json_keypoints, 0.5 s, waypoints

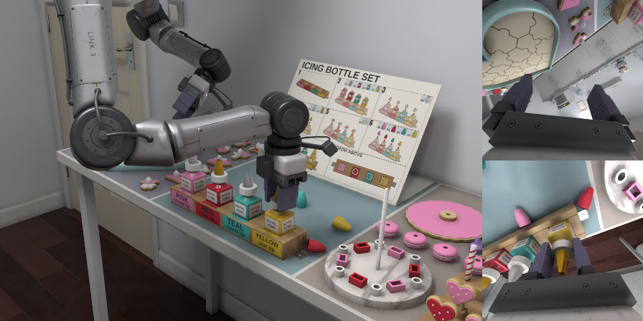R 383 -255 107, 0 0 -100, 55 -84 0, 35. L 114 180 140, -50 -59 -64, 18 -79 59, 94. Base. Camera 363 -1196 570, -6 92 -38, 100 6 0
{"right": {"points": [383.5, -255.9, 226.8, 368.2, -232.5, 106.9, 398.2, -278.4, 106.7]}, "left": {"points": [173.5, 251.1, 216.1, 124.4, 135.4, 173.2, 103.3, 225.3, 106.3]}, "base": [0.0, 0.0, 0.000]}

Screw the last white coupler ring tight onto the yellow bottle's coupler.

{"right": {"points": [383.5, -255.8, 226.8, 363.8, -226.3, 106.9, 402.6, -284.5, 106.6]}, "left": {"points": [173.3, 250.9, 216.0, 124.1, 135.2, 173.1, 103.0, 225.1, 106.3]}, "base": [-0.1, 0.1, 0.000]}
